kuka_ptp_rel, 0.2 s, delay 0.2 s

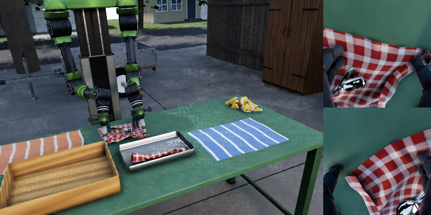R joints -19 10 90 -22 -66 -144, 572 -93 14, 0 0 -100, -97 25 0, 126, tips 0 -73 145, 12 75 145, -12 77 145. L joints -16 11 89 -15 -64 -156, 583 97 16, -2 0 -100, 100 9 -2, 116, tips 0 69 145, 12 -64 147, -12 -64 147. Torso joints 638. Base. Camera 1791 -231 673, -86 33 -39, 38 92 -5

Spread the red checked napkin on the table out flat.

R: GRIP(108.5)
R: SET_thumb({thumb_x 0.0, thumb_y 2.1, thumb_z 0.4})
R: SET_index({index_x 0.0, index_y -2.5, index_z 0.3})
R: SET_middle({middle_x 0.0, middle_y -3.0, middle_z 0.4})
L: GRIP(114.8)
L: SET_thumb({thumb_x 0.0, thumb_y -1.0, thumb_z 0.7})
